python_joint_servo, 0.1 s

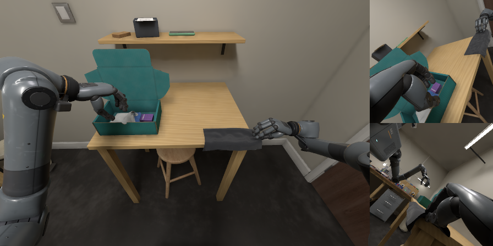R joints 60 63 -108 46 26 104 48, 550 -321 800, 0 81 -58, -2 58 81, 0, tips 16 35 125, 24 49 124, 6 48 125, -13 48 121. L joints 23 38 11 134 62 -99 7, 509 230 967, 18 -12 -98, -81 55 -21, 31, tips 17 -23 123, 26 -71 125, 6 -71 125, -15 -71 121. Torso joints 493. Base. Head 0 42. Camera 134 0 1254, 74 0 -67, 0 -100 0
right.servo_j([1.048, 1.107, -1.884, 0.811, 0.452, 1.818, 0.840])
right.gripper.move(0.000)
right.move_thumb(0.016, 0.035, 0.125)
right.move_index(0.024, 0.049, 0.124)
right.move_middle(0.006, 0.048, 0.125)
right.move_ring(-0.013, 0.048, 0.121)
left.servo_j([0.408, 0.661, 0.196, 2.346, 1.075, -1.731, 0.114])
left.gripper.move(0.031)
left.move_thumb(0.017, -0.023, 0.123)
left.move_index(0.026, -0.071, 0.125)
left.move_middle(0.006, -0.071, 0.125)
left.move_ring(-0.015, -0.071, 0.121)
torso.move(0.493)
base.move(0.000, 0.000, 0.000)
head.move(0.000, 0.734)

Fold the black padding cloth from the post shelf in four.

right.servo_j([1.078, 1.152, -1.880, 0.890, 0.422, 1.766, 0.845])
right.move_thumb(0.017, 0.047, 0.122)
right.move_index(0.024, 0.043, 0.122)
right.move_middle(0.006, 0.045, 0.124)
right.move_ring(-0.013, 0.047, 0.121)
left.servo_j([0.405, 0.661, 0.200, 2.347, 1.077, -1.731, 0.112])
left.move_thumb(0.017, -0.023, 0.124)
head.move(-0.002, 0.733)
